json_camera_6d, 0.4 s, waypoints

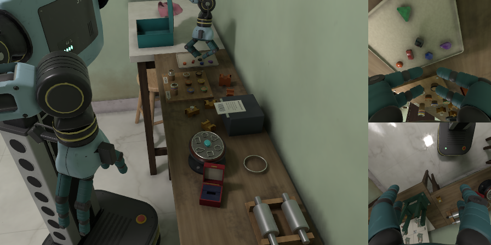R -152 119 567, 1 77 64, 32 -61 72, 112, tips 19 -66 131, 19 66 131, -19 66 131, -19 -66 131. L 69 -262 1366, -7 90 43, 94 20 -26, 21, tips 19 18 109, 19 -18 110, -19 -18 109, -19 18 109. Base. Camera 717, -1 -77 -64
{"right": {"position": [-0.152, 0.119, 0.567], "rotation": [-0.946, -0.199, 0.257, 0.325, -0.611, 0.722], "gripper": 0.112, "thumb": [0.019, -0.066, 0.131], "index": [0.019, 0.066, 0.131], "middle": [-0.019, 0.066, 0.131], "ring": [-0.019, -0.066, 0.131]}, "left": {"position": [0.069, -0.262, 1.366], "rotation": [0.321, -0.390, 0.863, 0.944, 0.202, -0.260], "gripper": 0.021, "thumb": [0.019, 0.018, 0.109], "index": [0.019, -0.018, 0.110], "middle": [-0.019, -0.018, 0.109], "ring": [-0.019, 0.018, 0.109]}, "base": [0.000, 0.000, 0.000]}

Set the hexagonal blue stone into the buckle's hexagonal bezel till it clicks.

{"right": {"position": [-0.152, 0.120, 0.567], "rotation": [-0.946, -0.198, 0.257, 0.325, -0.611, 0.722], "gripper": 0.112, "thumb": [0.019, -0.066, 0.131], "index": [0.019, 0.066, 0.131], "middle": [-0.019, 0.066, 0.131], "ring": [-0.019, -0.066, 0.131]}, "left": {"position": [0.069, -0.237, 1.390], "rotation": [0.276, -0.410, 0.869, 0.959, 0.172, -0.223], "gripper": 0.021, "thumb": [0.019, 0.019, 0.109], "index": [0.019, -0.019, 0.109], "middle": [-0.019, -0.018, 0.109], "ring": [-0.019, 0.018, 0.109]}, "base": [0.000, 0.000, 0.000]}
